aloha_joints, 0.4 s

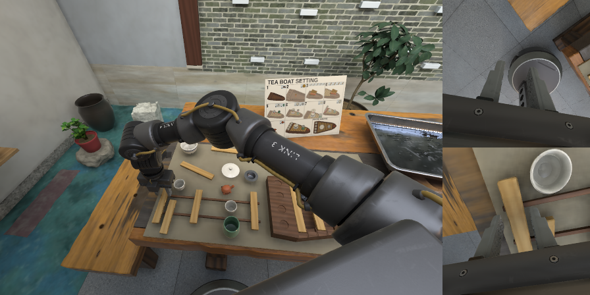R joints 87 -17 -115 59 -68 10 12, 523 76 49, 0 0 -100, -40 -92 0, 38. L joints 137 62 -132 125 -79 17 -20, 400 430 260, 0 0 -100, 24 -97 0, 32. Torso joints 740. Base. Head -19 46. Camera 126 -25 656, 65 -22 -72, -32 -95 0
[2.391, 1.090, -2.305, 2.177, -1.385, 0.297, -0.343, 0.29, 1.522, -0.292, -2.001, 1.036, -1.182, 0.169, 0.215, 0.34, 0.740, 0.000, 0.000, 0.000, -0.323, 0.808]

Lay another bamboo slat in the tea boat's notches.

[2.379, 1.092, -2.308, 2.179, -1.376, 0.284, -0.341, 0.29, 1.495, -0.306, -2.044, 1.006, -1.143, 0.172, 0.211, 0.34, 0.745, 0.000, 0.000, 0.000, -0.324, 0.808]
